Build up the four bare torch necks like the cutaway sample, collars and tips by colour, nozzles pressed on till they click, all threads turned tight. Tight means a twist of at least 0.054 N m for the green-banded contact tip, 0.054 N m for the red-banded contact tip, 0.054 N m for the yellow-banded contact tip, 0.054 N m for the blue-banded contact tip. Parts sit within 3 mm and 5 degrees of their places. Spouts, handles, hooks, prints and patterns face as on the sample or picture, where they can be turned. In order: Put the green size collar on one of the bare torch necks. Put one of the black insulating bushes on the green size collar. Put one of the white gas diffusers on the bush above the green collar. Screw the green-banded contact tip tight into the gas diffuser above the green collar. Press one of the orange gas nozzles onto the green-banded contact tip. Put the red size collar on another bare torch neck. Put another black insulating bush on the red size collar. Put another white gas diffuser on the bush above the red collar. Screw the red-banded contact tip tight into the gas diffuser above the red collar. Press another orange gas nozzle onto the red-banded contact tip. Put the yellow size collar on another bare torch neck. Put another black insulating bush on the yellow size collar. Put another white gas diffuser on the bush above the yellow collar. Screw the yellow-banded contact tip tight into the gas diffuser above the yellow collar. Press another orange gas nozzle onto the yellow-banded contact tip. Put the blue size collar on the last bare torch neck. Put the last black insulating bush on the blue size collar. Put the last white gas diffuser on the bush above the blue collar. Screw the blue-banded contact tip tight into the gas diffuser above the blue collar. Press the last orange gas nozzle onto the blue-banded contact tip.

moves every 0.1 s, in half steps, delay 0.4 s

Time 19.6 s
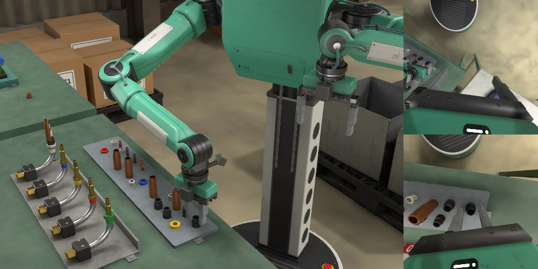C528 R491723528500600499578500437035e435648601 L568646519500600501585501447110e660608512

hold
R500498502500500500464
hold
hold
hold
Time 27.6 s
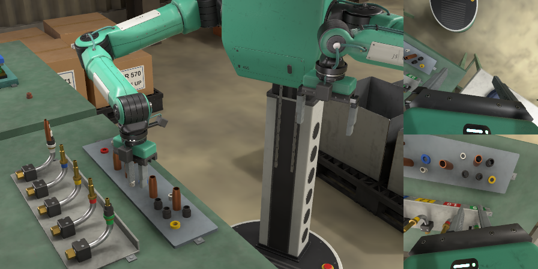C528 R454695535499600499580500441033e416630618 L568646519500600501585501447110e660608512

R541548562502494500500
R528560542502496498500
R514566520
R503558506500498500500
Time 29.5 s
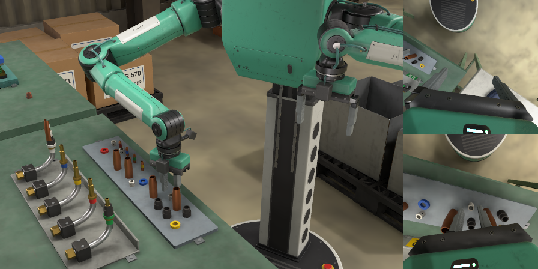C528 R473720559500600499585500448033e415644630 L568646519500600501585501447110e660608512

hold
R500500502
hold
hold
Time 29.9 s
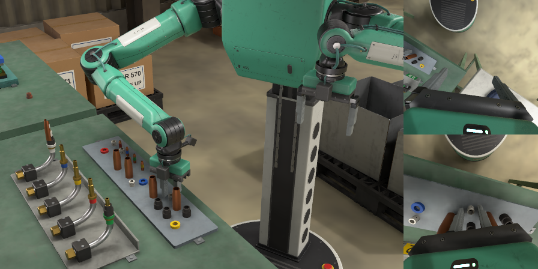C528 R472725559500600500585500448033e416646630 L568646519500600501585501447110e660608512

R500498502500500500467
hold
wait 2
R498492502
R498482502
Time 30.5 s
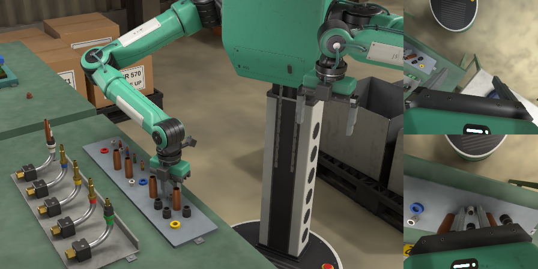C528 R473726559500600500585500448018e416647630 L568646519500600501585501447110e660608512

R498462500
R498438498
R490418488
R479408475500502500500
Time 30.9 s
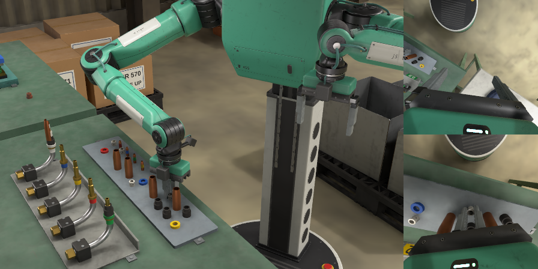C528 R472725559500600500585500448016e416647630 L568646519500600501585501447110e660608512

R468408459500504500500
R458420444500506500500
R447436430500508500500
R441452421500508500500
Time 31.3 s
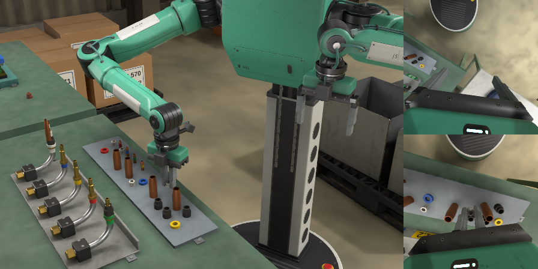C528 R471711557500600499585500447016e414641630 L568646519500600501585501447110e660608512

R439460417498508500500
R437464418498506500500
R437466418498506500500
R439468417498506500500
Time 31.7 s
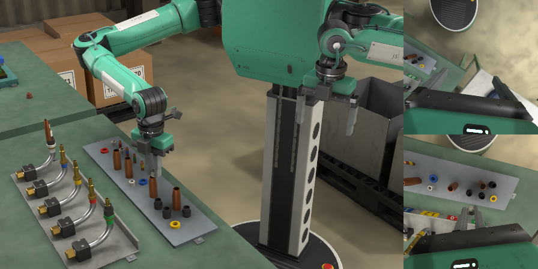C528 R461695544500600500582500443016e413632625 L568646519500600501585501447110e660608512

R444474423498506502500
R450484434498506502500
R461496450
R472508466
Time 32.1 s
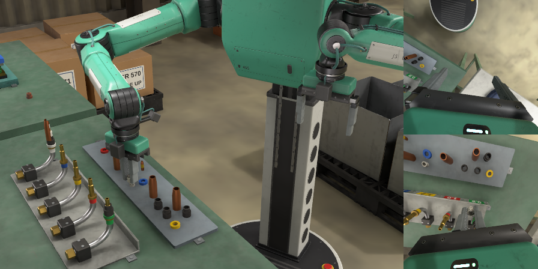C528 R447688525501600499579499439016e417628616 L568646519500600501585500447110e660608512

R485514482
R493514495
hold
R501502504
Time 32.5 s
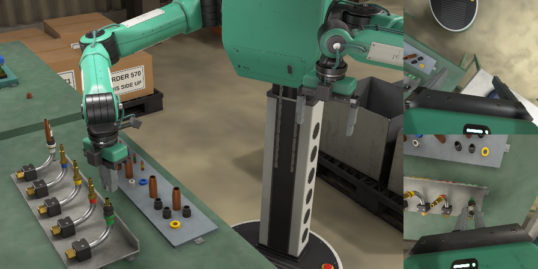C528 R437685512500600499578499437016e423625606 L568646519500600501585501447110e660608512

hold
hold
hold
hold
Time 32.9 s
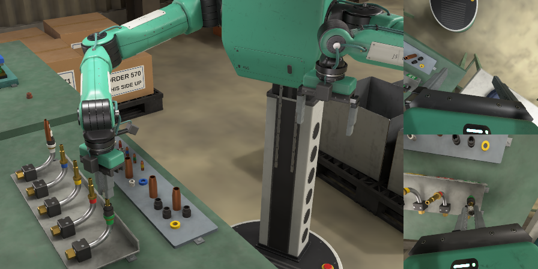C528 R436688510500600499578499437016e424626604 L568646519500600501585501447110e660608512

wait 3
R500500502
R500504502
R501508504
R501508504
R500508502
R500508502
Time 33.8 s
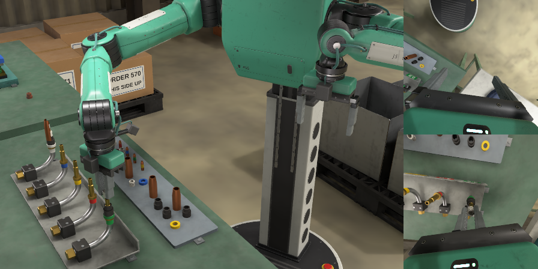C528 R436688510500600499578499437016e424626604 L568646519500600501585501447110e660608512

R500514502
R498518502
R498500502
hold
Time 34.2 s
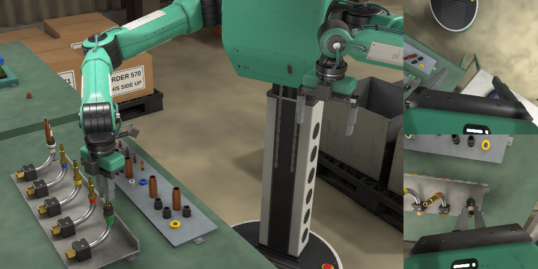C528 R436690510500600499578499437016e425627604 L568646519500600501585501447110e660608512

hold
R501500504
hold
hold
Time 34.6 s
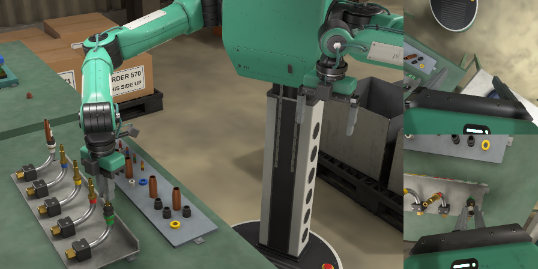C528 R436690510500600499578499437016e425627603 L568647519500600501585501447110e660608512

R501498504
R501498506
R501498506
hold
R502498502
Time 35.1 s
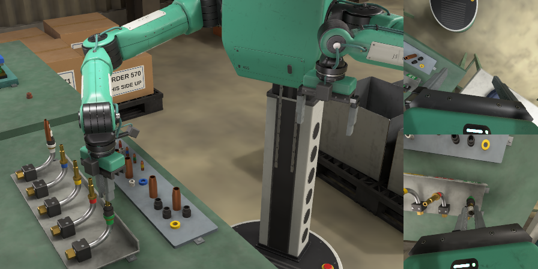C528 R436690510500600499578499437016e425627603 L568646519500600501585501447110e660608512

hold
R502500500
R498502502
R498504502
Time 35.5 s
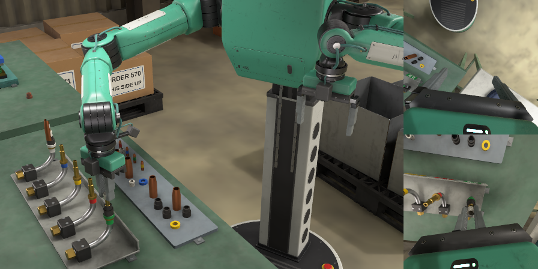C528 R436690510500600499578500437016e424627604 L568646519500600501585501447110e660608512

R499508504
R499512504
R499516504
R499520504
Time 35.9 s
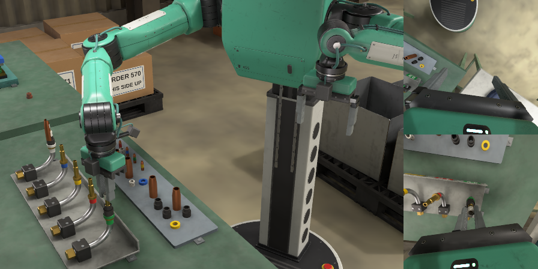C528 R436690510500600499578500437016e425627603 L568646519500600501585501447110e660608512

R498500502
hold
hold
hold
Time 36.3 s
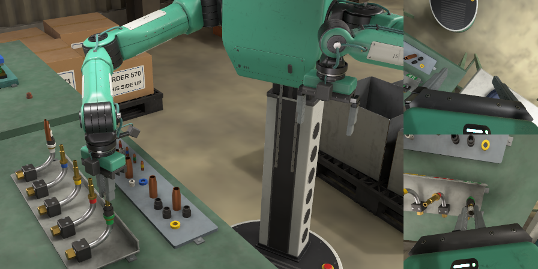C528 R436690510499600498578499437016e425627604 L569646519500600501585501447110e660608512

hold
hold
R501498506
R501498508
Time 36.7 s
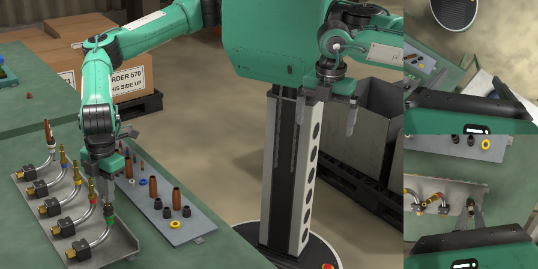C528 R436690510500600499578500437016e425627603 L568647519500600501585501447110e660608512

hold
R501500508
R499500508
R497500507
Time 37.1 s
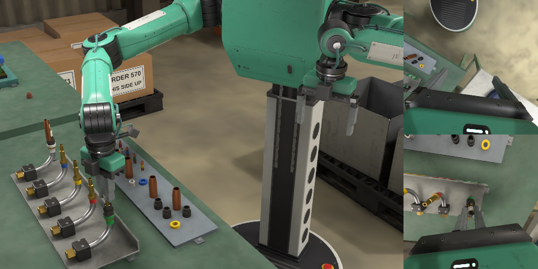C528 R436690510500600499578499437016e425627604 L568646519500600501585501447110e660608512

hold
R499500504
R500500502
hold
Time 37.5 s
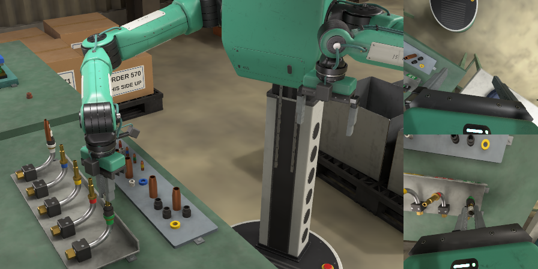C528 R436690510500600498578499437016e424627604 L568646519500600501585501447110e660608512

R503498504
R503498506
hold
R503498508
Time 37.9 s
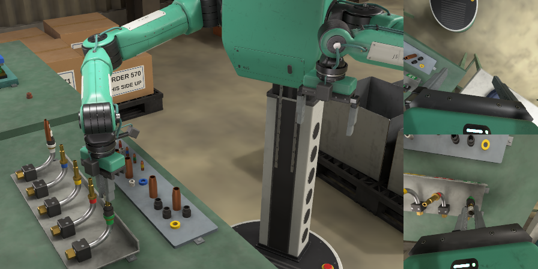C528 R436690510500600499578499437016e425627604 L568646519500600501585501447110e660608512

R501498508
R501500508
R501502506
R501506506
